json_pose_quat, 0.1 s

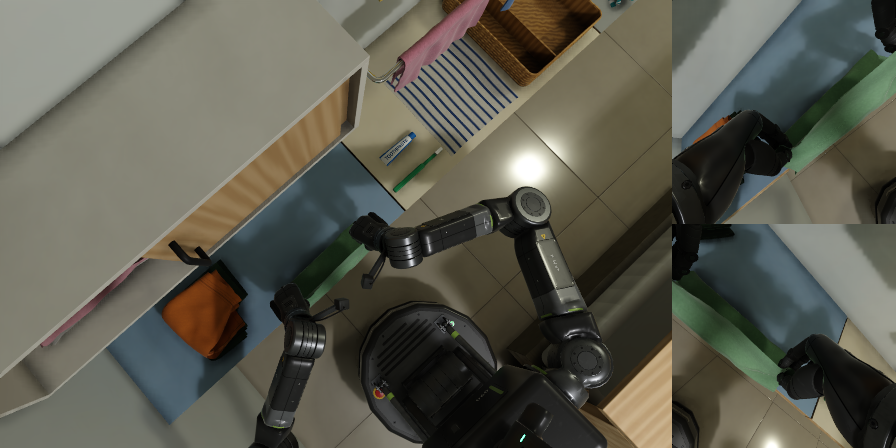R 518 -95 67, -20 -3 -98, 97 15 -20, 0, tips 15 47 122, 22 54 125, 4 53 125, -13 49 121, -28 51 109. L 520 129 66, -19 3 -98, -97 13 19, 0, tips 16 -45 122, 20 -57 126, 4 -53 124, -13 -50 122, -27 -52 109. Base. Camera 507 26 1179, 9 -8 -99, -67 -74 0
{"right": {"position": [0.518, -0.095, 0.067], "rotation": [0.066, -0.648, -0.755, 0.074], "gripper": 0.000, "thumb": [0.015, 0.047, 0.122], "index": [0.022, 0.054, 0.125], "middle": [0.004, 0.053, 0.125], "ring": [-0.013, 0.049, 0.121], "little": [-0.028, 0.051, 0.109]}, "left": {"position": [0.520, 0.129, 0.066], "rotation": [0.061, 0.655, -0.749, -0.073], "gripper": 0.000, "thumb": [0.016, -0.045, 0.122], "index": [0.020, -0.057, 0.126], "middle": [0.004, -0.053, 0.124], "ring": [-0.013, -0.050, 0.122], "little": [-0.027, -0.052, 0.109]}, "base": [0.000, 0.000, 0.000]}

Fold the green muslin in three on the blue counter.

{"right": {"position": [0.521, -0.096, 0.065], "rotation": [0.064, -0.649, -0.755, 0.075], "thumb": [0.019, 0.068, 0.110], "index": [0.020, 0.039, 0.118], "middle": [0.005, 0.046, 0.121], "ring": [-0.013, 0.050, 0.121]}, "left": {"position": [0.522, 0.130, 0.064], "rotation": [0.061, 0.656, -0.749, -0.075], "thumb": [0.019, -0.069, 0.109], "index": [0.020, -0.039, 0.118], "middle": [0.005, -0.048, 0.121]}}
